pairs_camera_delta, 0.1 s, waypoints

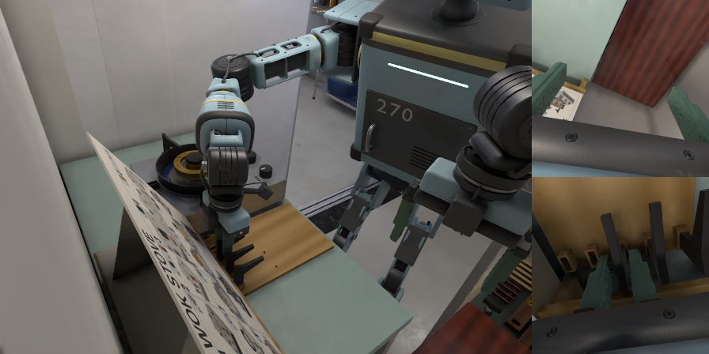R -91 148 726, -11 81 58, 57 53 -63, 20. L 233 104 443, -8 80 59, 75 44 -50, 110. Base. Camera 1426, 8 -80 -59

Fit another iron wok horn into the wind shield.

R: position x=+0 y=+0 z=+0 rotation rx=+0.1 ry=+0.3 rz=-0.4 grip=-20 | L: position x=+0 y=+1 z=+0 | base forward=-1 left=+0 turn_left=+0.0
